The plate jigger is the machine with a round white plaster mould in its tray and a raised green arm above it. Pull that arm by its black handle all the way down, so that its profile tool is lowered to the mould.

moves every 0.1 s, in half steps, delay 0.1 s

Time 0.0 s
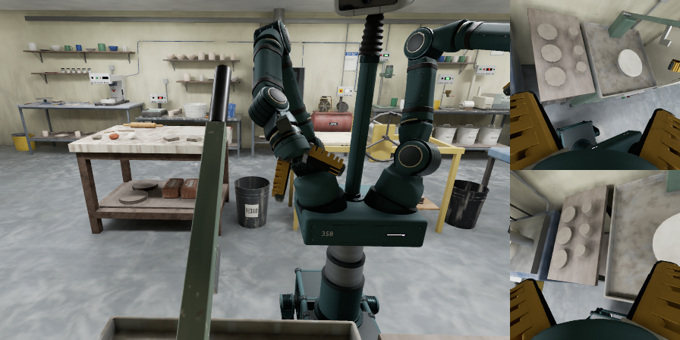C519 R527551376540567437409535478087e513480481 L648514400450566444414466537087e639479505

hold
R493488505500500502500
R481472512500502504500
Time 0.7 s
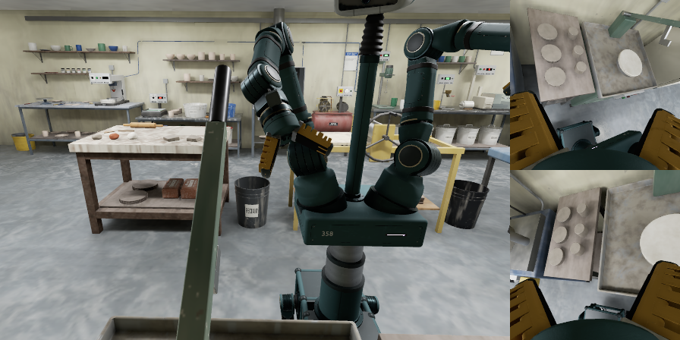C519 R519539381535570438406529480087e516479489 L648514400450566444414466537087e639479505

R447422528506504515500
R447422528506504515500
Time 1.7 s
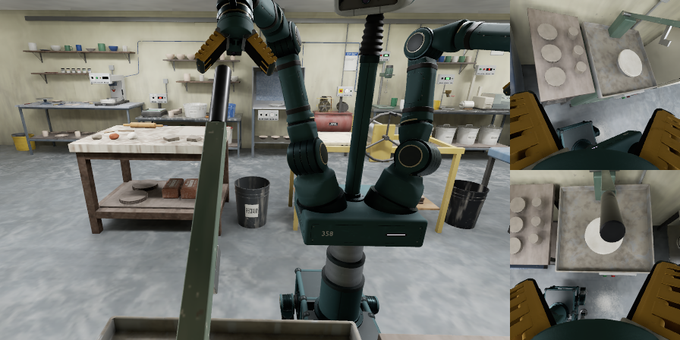C519 R489498391502585447401495488087e522478493 L648514400450566444414466537087e639479505

R479506460506504517500
R490514467503502512500
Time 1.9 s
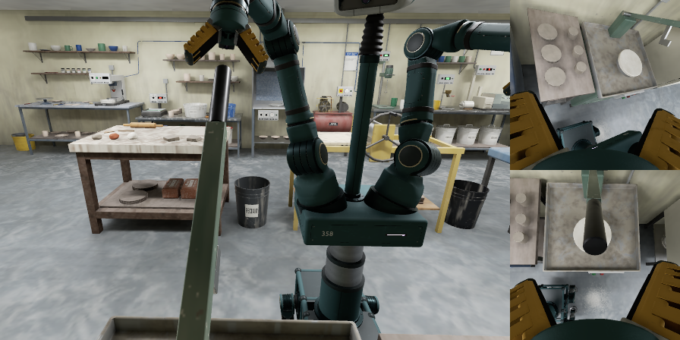C519 R486498387495586450401488489087e520478488 L648514400450566444414466537087e639479505

R498512480
hold
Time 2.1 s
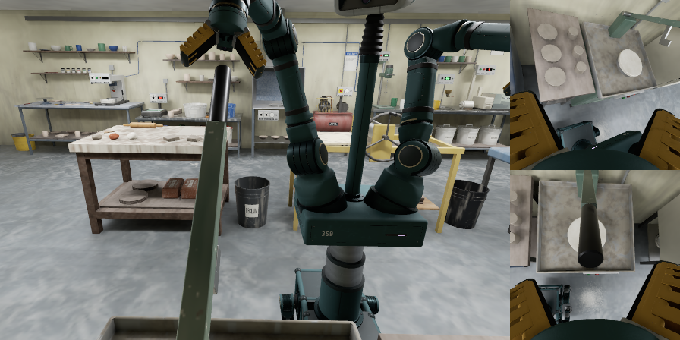C519 R485499383492587451402485489087e519478485 L648514400450566444414466537087e639479505

R500502500500500500500
R500500500
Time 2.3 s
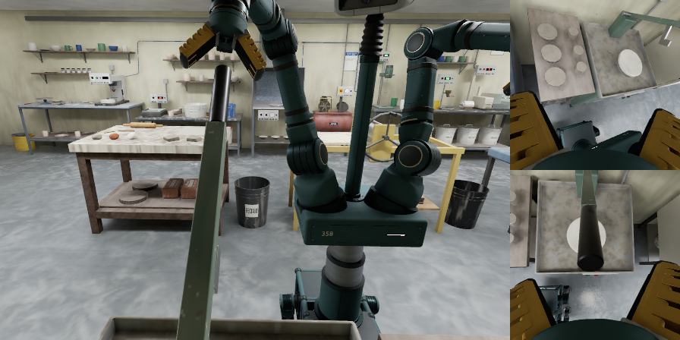C519 R485500383492587451402484489087e518478484 L648514400450566444414466537087e639479505

hold
R503506490
R505518473500500500460
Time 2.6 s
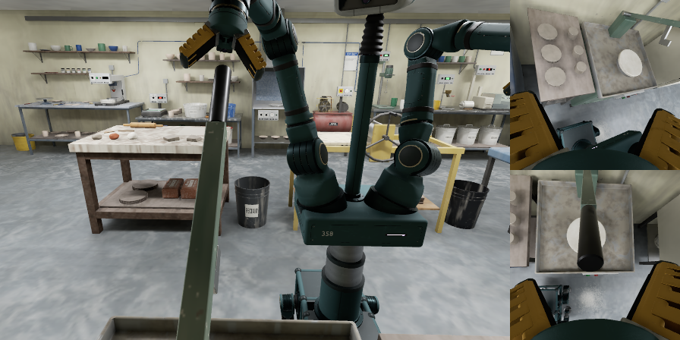C519 R485500383492587451402484489087e518478484 L648514400450566444414466537087e639479505

R505528459500500500460
R503530453500500500460
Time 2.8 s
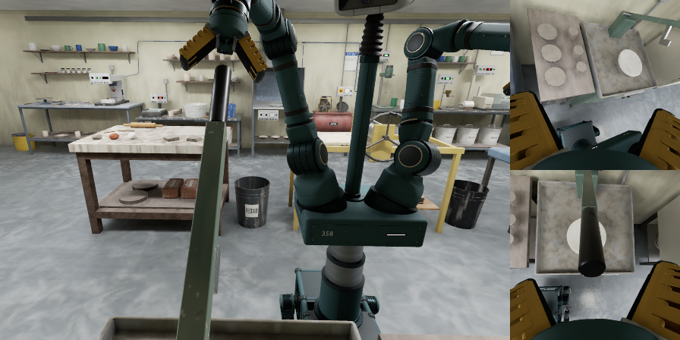C519 R486501380491587451402484490087e517478482 L648514400450566444414466537087e639479505

R501528460
R500522470
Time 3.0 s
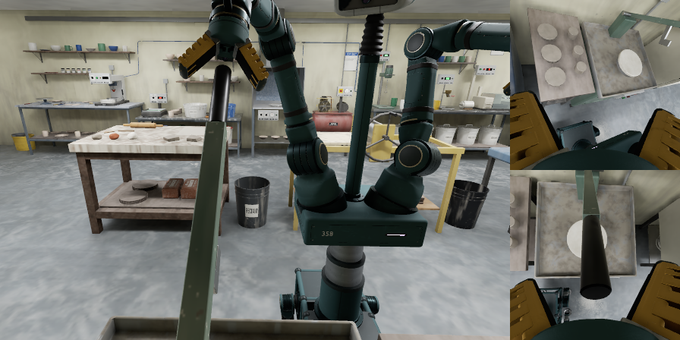C519 R486505375491587451402484490087e515479478 L648514400450566444414466537087e639479505

R502514482500500500460
R501506490500500500460
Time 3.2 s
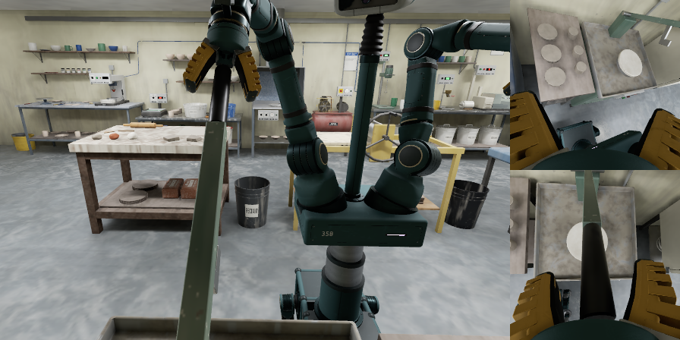C519 R486507372492587451402485490057e514479476 L648514400450566444414466537087e639479505

R499504494500500500460
hold
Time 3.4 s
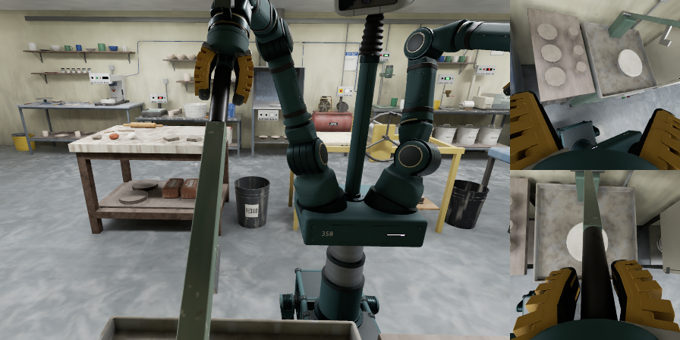C519 R486508371491587451402484490028e514479475 L648514400450566444414466537087e639479505

hold
hold
